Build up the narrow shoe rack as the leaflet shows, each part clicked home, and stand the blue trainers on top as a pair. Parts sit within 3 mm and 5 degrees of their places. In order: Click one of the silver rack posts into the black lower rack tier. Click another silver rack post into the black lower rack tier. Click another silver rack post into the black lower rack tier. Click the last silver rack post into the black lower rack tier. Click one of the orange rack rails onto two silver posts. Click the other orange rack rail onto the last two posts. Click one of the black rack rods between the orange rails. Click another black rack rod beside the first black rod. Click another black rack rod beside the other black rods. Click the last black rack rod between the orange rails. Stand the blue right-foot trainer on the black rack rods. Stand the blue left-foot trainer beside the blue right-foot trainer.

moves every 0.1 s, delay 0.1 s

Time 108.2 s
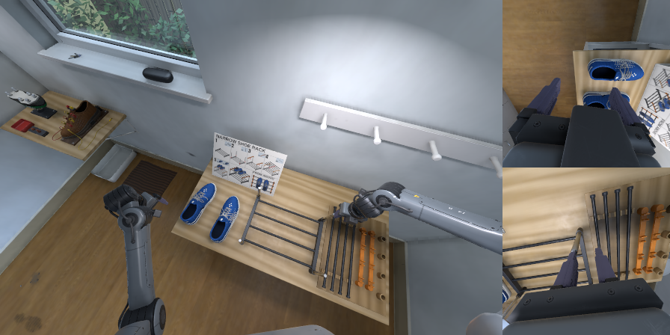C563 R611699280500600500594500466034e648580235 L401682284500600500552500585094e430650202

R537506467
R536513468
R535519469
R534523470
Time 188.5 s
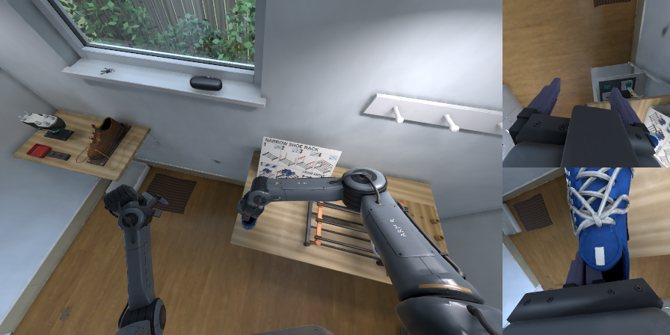C563 R490698296480598507594521473008e573603292 L395683292500600500553500585094e423651211

R531457494500499500500e535476502
R539465492500499500500e541477498
R545473490
R549482489500498499500
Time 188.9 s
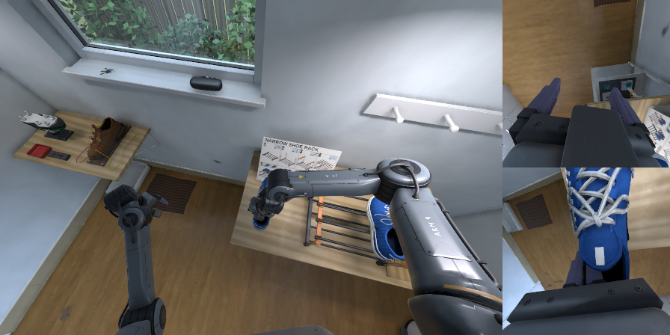C563 R506683293479598506594522474008e591593291 L395683293500600500553500585094e423651211

R551490490
R553496489
R553499489500499500500
R553501489
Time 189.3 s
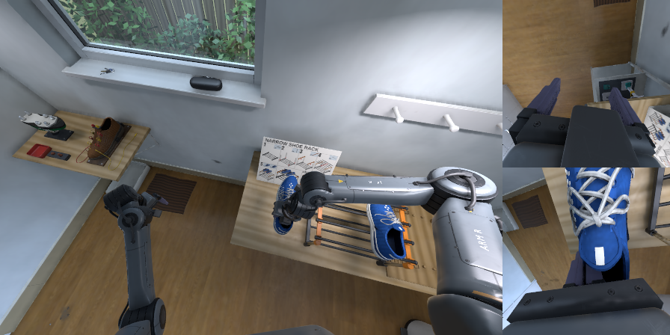C563 R529680288479598506595522476008e614588279 L395683292500600500553500585094e423651211

R552501489500499499500
R552500489500499499500
R553500489
R553501489500499499500
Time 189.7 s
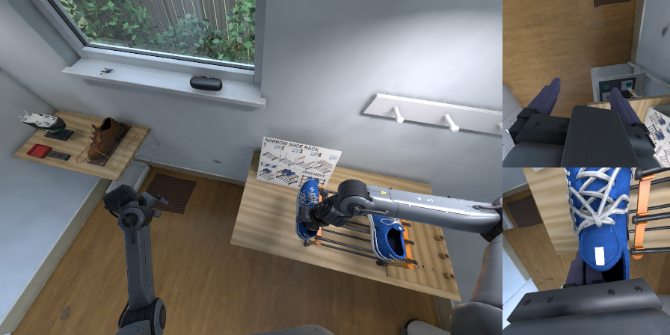C563 R553680283479598505595521477008e632583259 L395683293500600500553500585094e423651211

R553501490
R553500490
R553500489501499499500
R552500489
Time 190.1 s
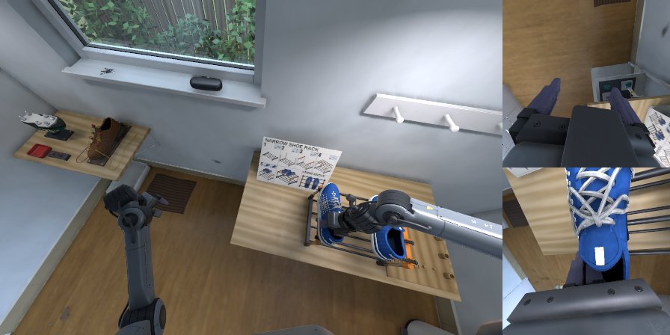C563 R576681278480598505596521479008e643575237 L395683292500600500553500585094e423651211

R549501490
R540500492
R530500494
R516500497
